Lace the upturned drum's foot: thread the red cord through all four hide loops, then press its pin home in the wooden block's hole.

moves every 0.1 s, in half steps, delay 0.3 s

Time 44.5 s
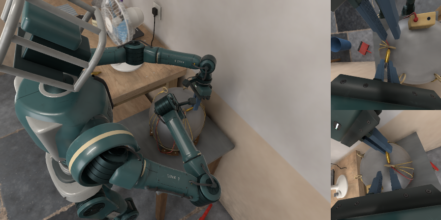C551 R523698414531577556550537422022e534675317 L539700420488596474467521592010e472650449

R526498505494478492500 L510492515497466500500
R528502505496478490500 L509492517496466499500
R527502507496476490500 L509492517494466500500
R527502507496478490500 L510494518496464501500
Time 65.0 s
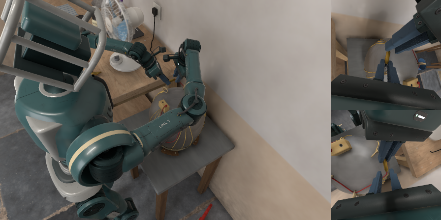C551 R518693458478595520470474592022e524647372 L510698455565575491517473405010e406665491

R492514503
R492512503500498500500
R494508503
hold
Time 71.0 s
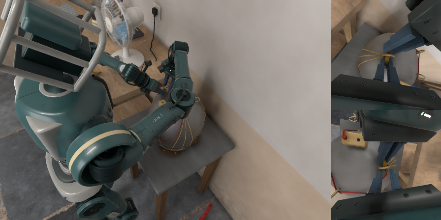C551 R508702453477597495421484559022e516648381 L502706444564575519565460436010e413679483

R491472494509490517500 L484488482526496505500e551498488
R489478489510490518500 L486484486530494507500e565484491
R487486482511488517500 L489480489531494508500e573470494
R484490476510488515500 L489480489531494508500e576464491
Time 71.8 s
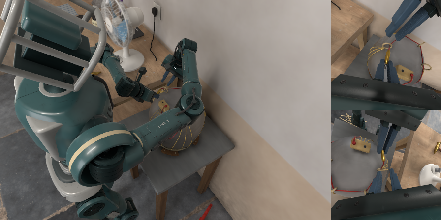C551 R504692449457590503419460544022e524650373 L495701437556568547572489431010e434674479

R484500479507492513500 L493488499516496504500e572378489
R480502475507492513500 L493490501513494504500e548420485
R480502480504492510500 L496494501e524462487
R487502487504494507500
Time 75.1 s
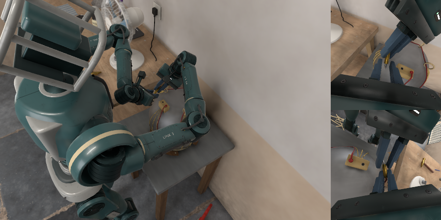C551 R496696441444582505423445533010e528659364 L493698436551562560574504433022e452650475

R510490498523500488500 L481506485473492507500e489478511
R513490496525498486500 L484506487469486506500e483478517
R513490493525496486500 L487508490468484505500e480476517
R513492490522494486500 L487508493470482505500e478486520
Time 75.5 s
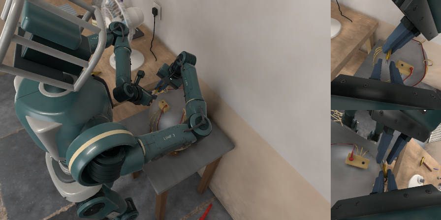C551 R497694441447584513421446529010e531660360 L490699433549569553575499433022e451646477

R514490489524494484500 L489506494470482505500e473500519
R514490489524494484500 L489506494470482505500
R514490489524494484500 L490506493470482505500
R514490489524494484500 L490506493469482506500
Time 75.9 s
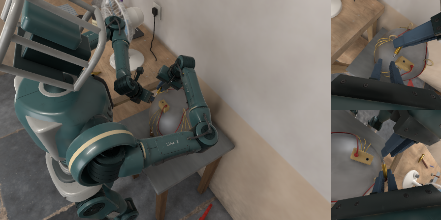C551 R500692439457586527414452517010e535660351 L487700431540582541582488445022e446643481

R513490490524494484500 L491506494469484503500
R511492489522494483500 L491504494470484505500
R508494489522494483500 L491504494469484506500e459526516
R506494486522494483500 L491502494470482507500
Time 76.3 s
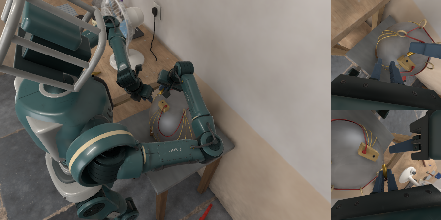C551 R503690437467585541408461506010e537661342 L485701430532591526590480460022e439646485

R503494486522494483500 L491502497470484507500
R500496486521494481500 L493500496469486509500
R498500487521494481500e500518466 L494498497468486510500
R494502489521494479500 L493496499469486512500
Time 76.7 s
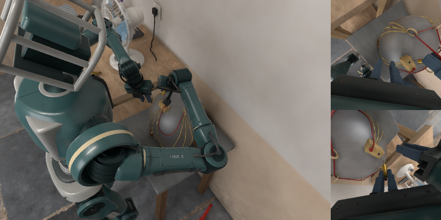C551 R505689434476580554404474496010e539662334 L483702429526596509595477477022e430650489

R490502487521494479500 L493494499470488513500
R489502486517494483500 L496492499476492513500
R491504489513496487500 L497492500482494510500
R494504494507498493500 L500494500489498506500
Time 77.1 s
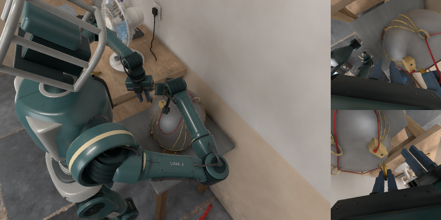C551 R504689431486574566401490489010e539666327 L482701428518598488598481492022e422652491

hold
hold
L500500500500500500500
hold
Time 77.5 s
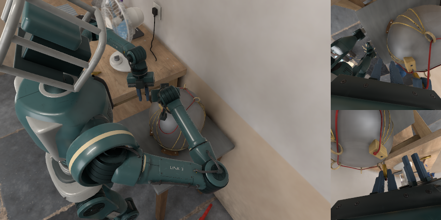C551 R502689429490569571401500486010e538667324 L481700428512597477599487497022e420653492

R501502501499500499500
R504504504496500499500
R506508506
R503512503497500500500
R500516500
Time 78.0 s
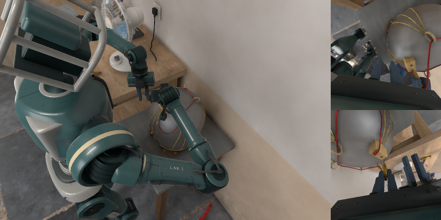C551 R503690430490570571401500486010e538667325 L481700428512597477599487497022e420653492

R500514500
R501514499
R501516499
R500518500
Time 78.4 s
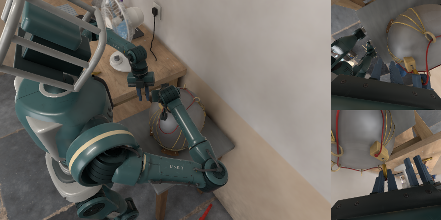C551 R503693430490571569401500486010e538668325 L481700428512597477599487497022e420653492

R500522500497502500500
R499522501
R500524500496500501500
R500524500
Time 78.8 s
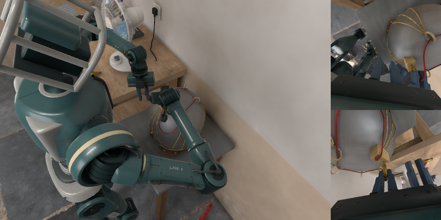C551 R503695430491571570401500486010e538669324 L481700428512597477599487497022e420653492

hold
hold
R500506500497500500500
R499498499500500500500
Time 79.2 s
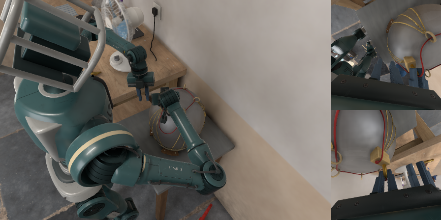C551 R503697430491571569401500487010e537670324 L481700428512597477599487497022e420653492

hold
hold
hold
hold
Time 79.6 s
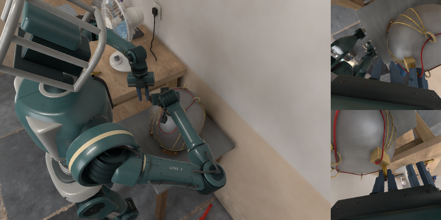C551 R503697430491571569401500487010e537670324 L481700428512597477599487497022e420653492

R499496499500500500520
hold
hold
hold
R501502501 L500502500
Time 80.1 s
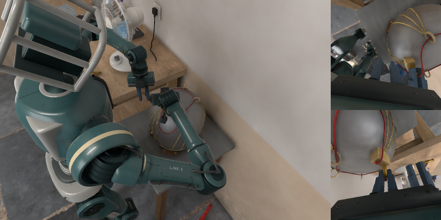C551 R503696430491571570401500487016e537670324 L481700428512597477599487497022e420653492

hold
R500498497500500500515 L499500501500500500523
R504488484 L499492510
R510474470497502500500 L499482521
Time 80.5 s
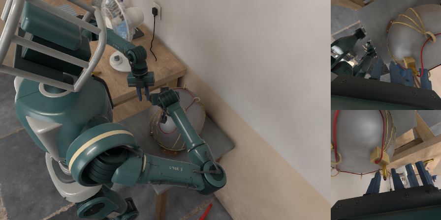C551 R503696430491571569401500487030e537669324 L481700428512597477599487497022e420653492

R519462463492510500500 L499472530
R532456464486518500500 L499468538
R539456471483522500500 L499466541
R541460476480524500500 L499466541
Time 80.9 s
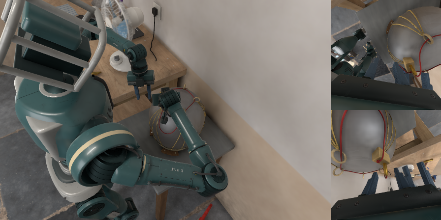C551 R505693426492572568401500488045e539666320 L481697431512597477599487497045e417651493

R544462478480526500500 L499466538
R542464480480526500500 L498466537
R532472484483520500500 L499474530
R520480488489512500500 L499484521e490488502
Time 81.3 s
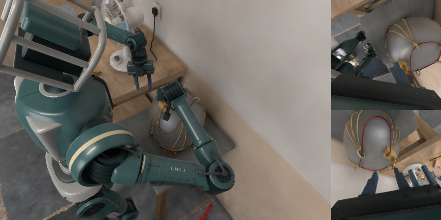C551 R513683419502581559400499505045e541657321 L481690440512597477599487497045e412647494

R510490496496506499500 Le497490500
L500498503
hold
R500500500
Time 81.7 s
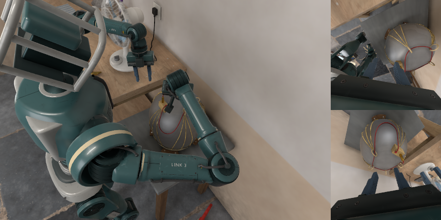C551 R519677416508587549402500517045e542652323 L481685445512597477599487497045e410645494

hold
hold
hold
hold
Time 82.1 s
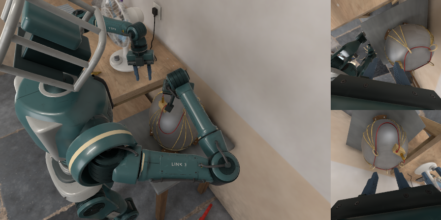C551 R519677416509586549402500518045e542652323 L481685446512597477599487497045e410645494

hold
hold
hold
hold
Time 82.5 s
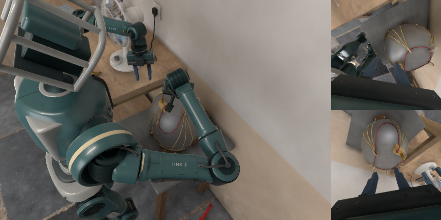C551 R519678416509586549402500518045e542652323 L481685445512597477599487497045e410645494

hold
hold
hold
hold
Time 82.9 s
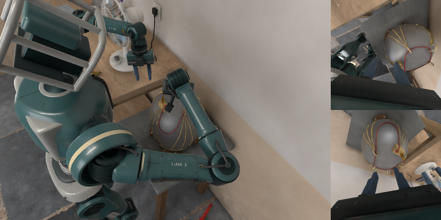C551 R519678416509586549402500518045e542652323 L481685445512597477599487497045e410645494

done
